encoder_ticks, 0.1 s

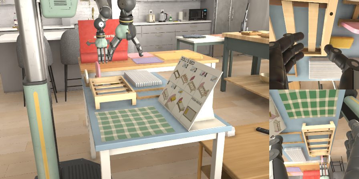R joints 112 87 -125 140 -69 0 -39, 321 -301 335, 0 26 -97, -100 1 0, 126, tips 0 -75 145, 23 74 147, 0 74 147, -23 74 147. L joints 82 50 -123 137 -67 -33 80, 286 235 215, 1 5 -100, 4 100 5, 41, tips 0 30 145, 23 -28 147, 0 -29 146, -23 -29 147. Torso joints 913. Base. Camera 65 -1423 534, 24 92 -31, 96 -26 -3
3324,3043,629,3640,1263,2048,1608,126,0,-75,145,23,74,147,0,74,147,-23,74,147,2977,2618,649,3604,1282,1669,2960,41,0,30,145,23,-28,147,0,-29,146,-23,-29,147,913,0,0,2048

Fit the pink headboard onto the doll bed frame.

3325,3043,629,3641,1263,2047,1609,126,0,-75,145,23,74,147,0,74,147,-23,74,147,2976,2619,648,3605,1283,1667,2959,41,0,30,145,23,-28,147,0,-28,146,-23,-28,147,913,-43,9,2036
